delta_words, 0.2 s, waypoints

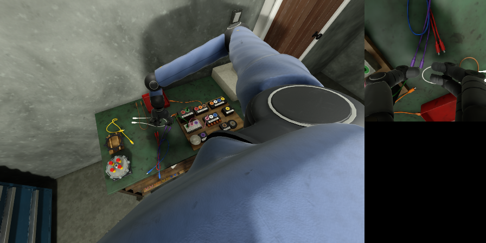R -137 841 497, 0 100 0, -99 0 13, 22, tips 0 -23 159, 15 22 160, -15 21 160. Base. Head -39 58. Camera 1742, 0 85 52, 100 0 0

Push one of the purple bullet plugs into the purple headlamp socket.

R right 11 down 6 away 13 cw 8 open 1t500500500i500500500m500500500 B500500500 E501500
